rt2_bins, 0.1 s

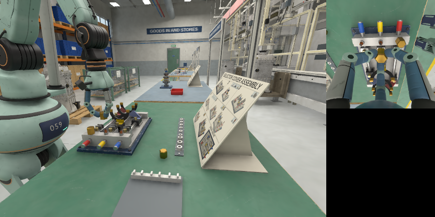R 356 -72 947, 0 0 -100, -85 53 0, 17, tips 0 -16 146, 15 9 146, -15 9 146. Base. Camera 646 -556 1120, -14 95 -29, 99 14 -2

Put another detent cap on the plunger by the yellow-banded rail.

0 128 128 122 128 128 128 251 128 128 128 128 128 128 128 128 128 128 128 128
